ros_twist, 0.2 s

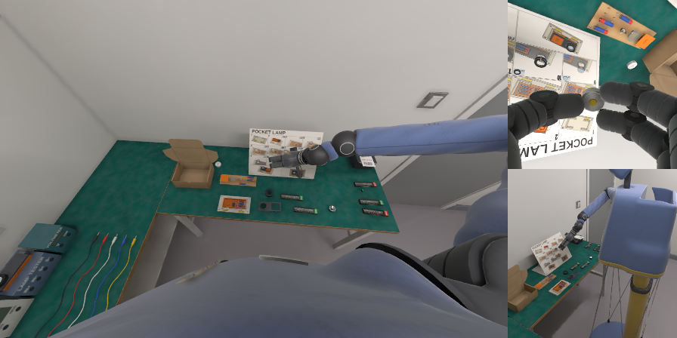R 634 -170 253, 50 44 -75, -34 89 30, 12, tips 0 -19 159, 15 16 160, -15 15 160. Base. Head -5 55. Camera 126 -16 935, 57 -5 -82, -9 -100 -1

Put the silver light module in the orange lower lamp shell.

twist: {linear: {x: -0.076, y: 0.223, z: -0.042}, angular: {x: 0.00, y: 0.62, z: -0.18}}
gripper: {position: 0.000}
thumb: {thumb_x: 0.000, thumb_y: 0.000, thumb_z: 0.000}
index: {index_x: 0.000, index_y: 0.000, index_z: 0.000}
middle: {middle_x: 0.000, middle_y: 0.000, middle_z: 0.000}
cmd_vel: {linear: {x: 0.000, y: 0.000}, angular: {z: 0.00}}
head: {pan: 0.00, tilt: 0.00}
